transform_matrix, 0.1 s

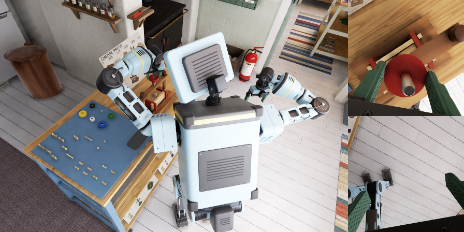R 326 -380 939, 1 -1 -100, 1 -100 1, 110. L 531 224 1043, 31 2 -95, 5 -100 -1, 58. Base. Camera -501 345 1892, 63 -16 -76, -20 -98 4
right matrix: 1.000 0.009 0.008 0.326 0.009 -1.000 -0.006 -0.380 0.008 0.006 -1.000 0.939; gripper: 0.110
left matrix: 0.950 0.053 0.308 0.531 0.049 -0.999 0.022 0.224 0.309 -0.006 -0.951 1.043; gripper: 0.058
base: 0.000 0.000 0.000

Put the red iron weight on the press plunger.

left matrix: 0.950 0.053 0.307 0.530 0.049 -0.999 0.021 0.224 0.308 -0.005 -0.951 1.022; gripper: 0.049
